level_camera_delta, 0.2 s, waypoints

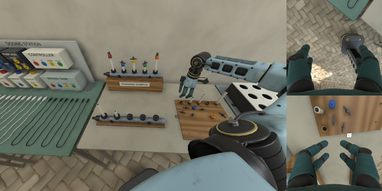R 252 438 425, -6 100 0, -15 0 -99, 28, tips 18 -22 131, 19 22 131, -19 22 131, -19 -21 131. L -463 321 -24, 0 100 0, 87 0 49, 112, tips 19 66 131, 19 -66 131, -19 -66 131, -19 66 131. Base. Head -29 47. Camera 1390, 0 73 68, 100 0 0

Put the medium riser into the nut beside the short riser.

R586503519500492496501t500500499i500500500m500500499r500500500 L500500500500500500500 B500500500 E500500
